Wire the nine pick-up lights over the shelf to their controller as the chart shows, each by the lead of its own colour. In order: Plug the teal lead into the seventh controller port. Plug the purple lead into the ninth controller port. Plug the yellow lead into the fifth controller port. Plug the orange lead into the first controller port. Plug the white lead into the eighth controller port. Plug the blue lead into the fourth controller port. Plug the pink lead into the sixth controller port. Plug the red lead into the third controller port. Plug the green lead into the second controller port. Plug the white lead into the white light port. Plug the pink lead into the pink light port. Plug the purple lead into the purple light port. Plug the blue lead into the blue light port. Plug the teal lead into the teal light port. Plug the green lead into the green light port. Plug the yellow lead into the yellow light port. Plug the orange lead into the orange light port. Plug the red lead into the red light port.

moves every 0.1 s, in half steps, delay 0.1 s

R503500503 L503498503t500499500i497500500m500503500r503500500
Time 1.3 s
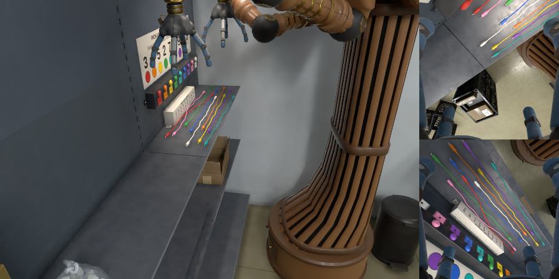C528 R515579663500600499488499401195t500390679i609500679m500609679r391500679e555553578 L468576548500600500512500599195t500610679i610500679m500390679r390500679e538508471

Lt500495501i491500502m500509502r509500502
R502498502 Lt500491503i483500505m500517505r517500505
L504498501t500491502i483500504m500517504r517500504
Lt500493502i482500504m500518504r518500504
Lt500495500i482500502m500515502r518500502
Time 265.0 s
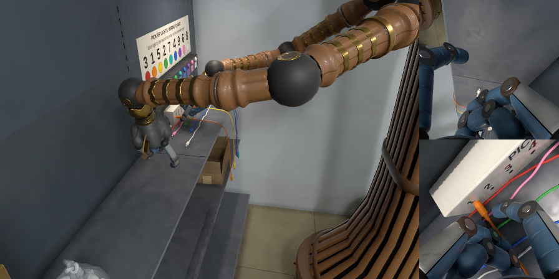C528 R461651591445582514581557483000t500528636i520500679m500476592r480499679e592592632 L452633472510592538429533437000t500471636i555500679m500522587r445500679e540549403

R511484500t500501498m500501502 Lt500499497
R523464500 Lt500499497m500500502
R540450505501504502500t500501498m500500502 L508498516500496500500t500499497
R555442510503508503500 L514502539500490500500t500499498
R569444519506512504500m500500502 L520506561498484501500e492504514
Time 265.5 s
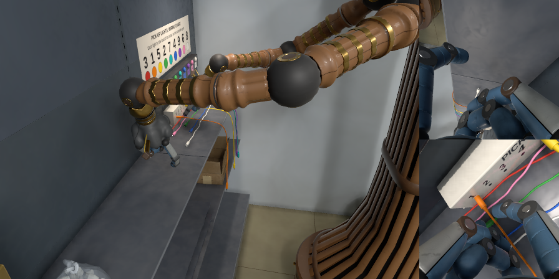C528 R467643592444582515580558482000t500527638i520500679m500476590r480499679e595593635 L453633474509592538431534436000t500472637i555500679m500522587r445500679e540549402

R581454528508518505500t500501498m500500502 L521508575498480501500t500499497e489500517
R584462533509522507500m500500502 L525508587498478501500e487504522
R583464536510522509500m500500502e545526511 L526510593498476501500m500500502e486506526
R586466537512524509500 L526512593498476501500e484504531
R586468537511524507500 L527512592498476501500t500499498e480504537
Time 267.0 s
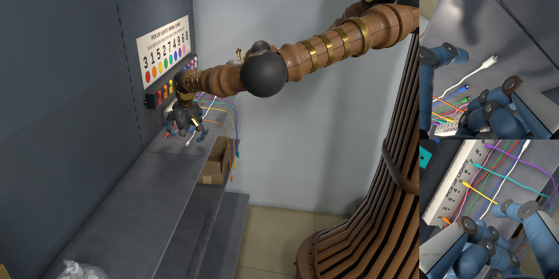C528 R510623609445568548560572466000t500526638i519500679m500477590r480499679e620603645 L467650537491594534472530409000t500473637i554500679m500522586r446500679e530554429

hold
Lt500499498
hold
Lt500499497
Rm500500502 L502500499
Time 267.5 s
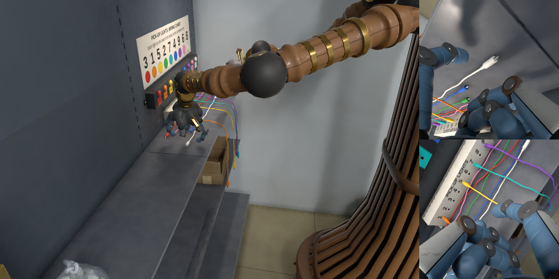C528 R510622609445568548560572466000t500526638i519500679m500476590r480499679e620603645 L467650537490594534471530409000t500473637i554500679m500522587r446500679e530554429

R499500498m500500502 L501498497
hold
Lt500499498
hold
Lt500499497
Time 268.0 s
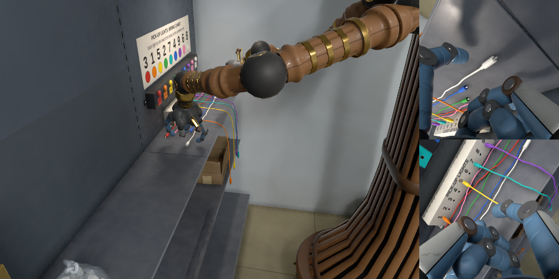C528 R510623609445568548560572466000t500526638i519500679m500477590r480499679e620603645 L467650536490594534471530409000t500473637i554500679m500522587r446500679e530554429

hold
hold
hold
Lt500499498
Rm500500502
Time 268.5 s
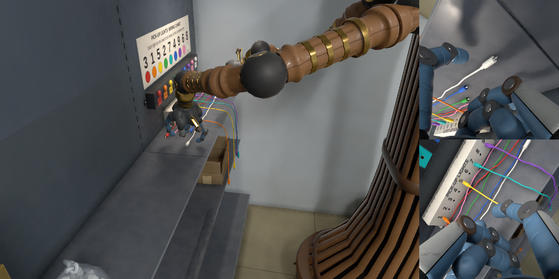C528 R510623609445568548560572466000t500526638i519500679m500476590r480499679e620603645 L467650536490594534471530409000t500473637i554500679m500522587r446500679e530554429

Lt500499497
hold
Rm500500502
hold
Lt500499498
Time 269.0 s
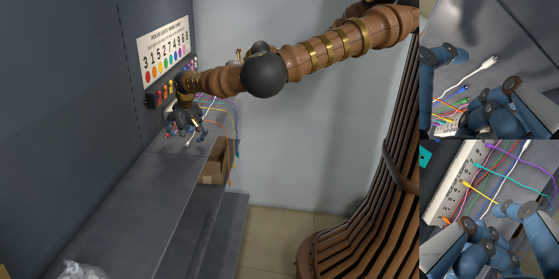C528 R510623609445568548560572466000t500526638i519500679m500476590r480499679e620603645 L467650536490594534471530409000t500473636i554500679m500522587r446500679e530554429

hold
hold
Rm500500502 Lt500499497
Rm500500502
hold
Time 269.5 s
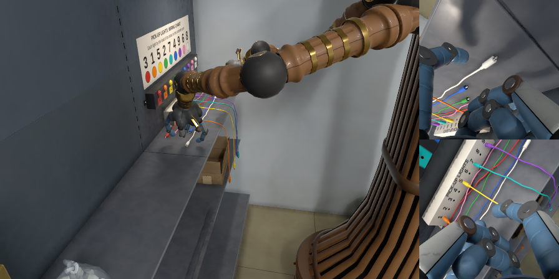C528 R510623609445568548560572466000t500526638i519500679m500477590r480499679e620603645 L467650536490594534471530409000t500474637i554500679m500522587r446500679e530554429

Lt500499498
hold
hold
Lt500499497
hold
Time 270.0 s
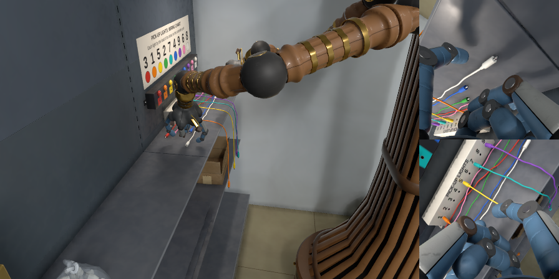C528 R510623609445568548560572466000t500526638i519500679m500476590r480499679e620603645 L467650536490594534471530409000t500474637i554500679m500522587r446500679e530554429

hold
Lt500499498
Rm500500502
hold
Lt500499497
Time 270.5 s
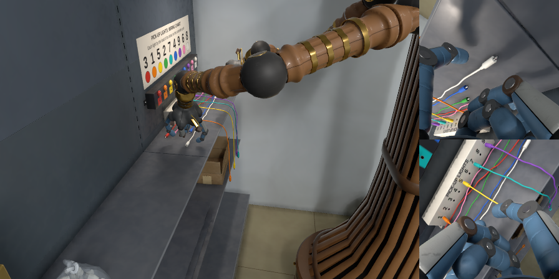C528 R510623609445568548560572466000t500526638i519500679m500476590r480499679e620603645 L467650536490594534471530409000t500474637i554500679m500522587r446500679e530554429

Rm500500502
hold
Lt500499498
hold
hold
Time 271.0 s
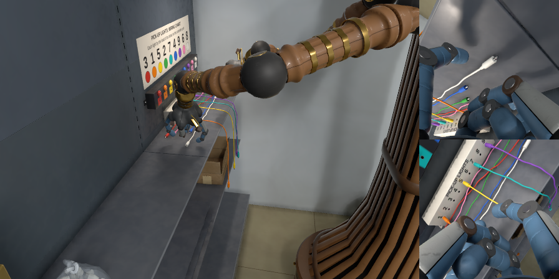C528 R510623609445568548560572466000t500526638i519500679m500476590r480499679e620603645 L467650536490594534471530409000t500474637i554500679m500522587r446500679e530554429

Rm500500502 Lt500499497
Rm500500502
hold
Lt500499498
hold
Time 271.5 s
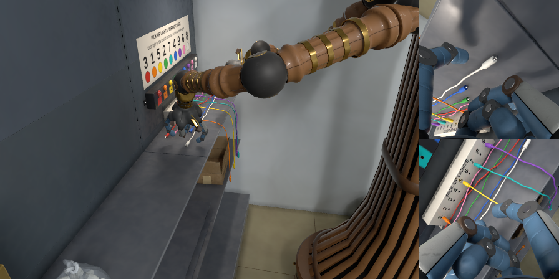C528 R510623609445568548560572466000t500526638i519500679m500476590r480499679e620603645 L467650536490594534471530409000t500474637i554500679m500522587r446500679e530554429

hold
Lt500499497
hold
hold
Lt500499498
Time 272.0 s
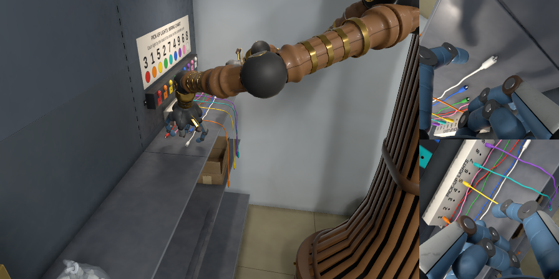C528 R510623609445568548560572466000t500526638i519500679m500476590r480499679e620603645 L467650536490594534471530409000t500474636i554500679m500522587r446500679e530554429

hold
hold
Lt500499497
hold
hold
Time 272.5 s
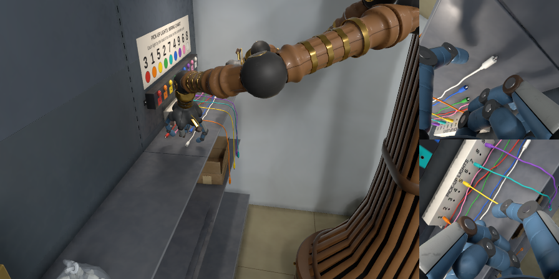C528 R510623609445568548560572466000t500526638i519500679m500476590r480499679e620603645 L467650536490594534471530409000t500474637i554500679m500522587r446500679e530554429

Lt500499498
hold
hold
Lt500499497
Rm500500502
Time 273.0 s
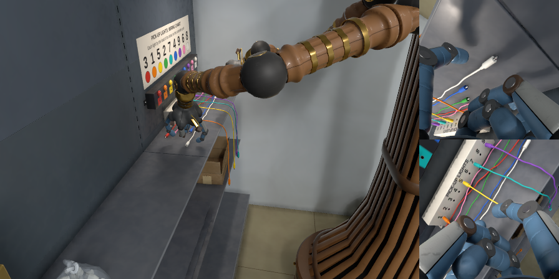C528 R510623609445568548560572466000t500526638i519500679m500476589r480499679e620603645 L467650536490594534471530409000t500474637i554500679m500522587r446500679e530554429

hold
Lt500499498
Rm500500502
hold
Lt500499497
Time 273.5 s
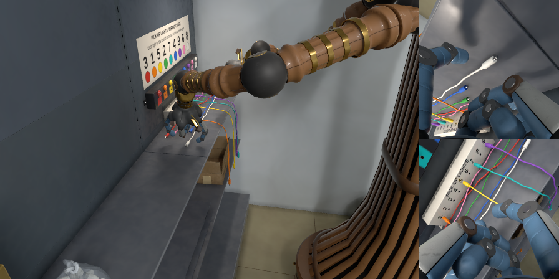C528 R510623609445568548560572466000t500526638i519500679m500476590r480499679e620603645 L467650536490594534471530409000t500474637i554500679m500522587r446500679e530554429

hold
hold
R522508509t500506488m500501512 Lt500499498
R544518520499498503500t500508484m500501513
R560526531499494504500m500501513
